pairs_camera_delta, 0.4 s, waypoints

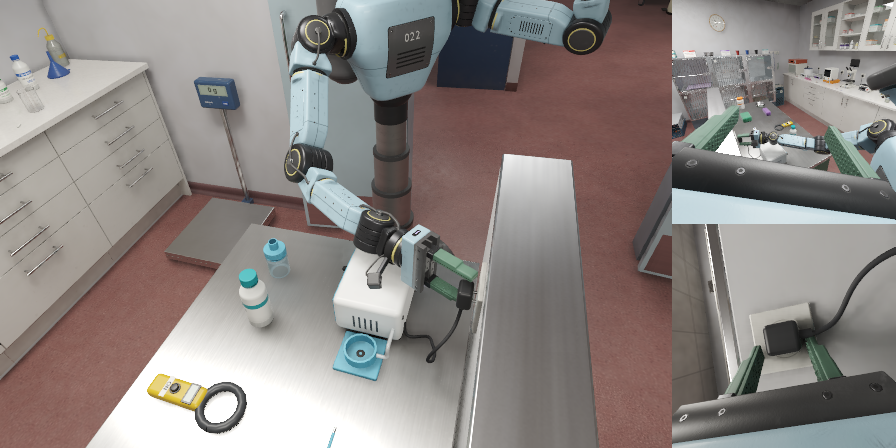R 216 105 712, 68 43 -59, 7 76 64, 54. L 357 -574 824, -75 53 -40, -59 -26 76, 110. Camera 763, -9 -76 -65

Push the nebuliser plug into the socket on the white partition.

R: position x=-22 y=-2 z=+7 rotation rx=-0.1 ry=-0.4 rz=-0.3 | L: position x=+0 y=+0 z=+0
